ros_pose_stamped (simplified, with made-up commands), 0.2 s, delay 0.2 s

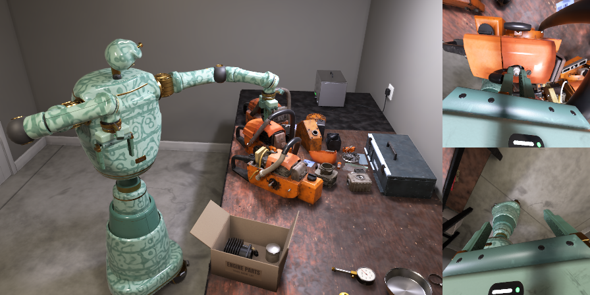R 400 -252 1214, 0 0 -100, 0 -100 0, 110. L 438 587 1087, -1 1 -100, 92 -39 -1, 13. Camera 1455 -810 1897, -60 63 -49, 72 69 -1
right_pose: {position: {x: 0.4002, y: -0.2516, z: 1.2136}, orientation: {x: -1.000, y: 0.000, z: 0.002, w: 0.002}}
right_gripper: {position: 0.1100}
left_pose: {position: {x: 0.4381, y: 0.5871, z: 1.0874}, orientation: {x: -0.834, y: -0.552, z: 0.001, w: 0.007}}
left_gripper: {position: 0.0134}

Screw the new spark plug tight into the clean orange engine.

right_pose: {position: {x: 0.4005, y: -0.2516, z: 1.2135}, orientation: {x: -1.000, y: -0.001, z: 0.001, w: 0.002}}
left_pose: {position: {x: 0.4385, y: 0.5871, z: 1.0857}, orientation: {x: -0.947, y: -0.321, z: -0.001, w: 0.008}}
left_gripper: {position: 0.0004}
